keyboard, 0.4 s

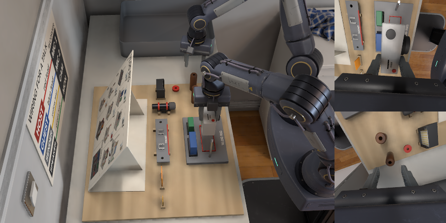R 108 1112 1175, 0 100 0, -98 0 21, 52. L 139 1053 866, -1 100 0, 100 1 2, 41. Base. Camera 1263, 0 77 64, 100 0 0

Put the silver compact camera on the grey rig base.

L> d10 f82 w19 q1 x10
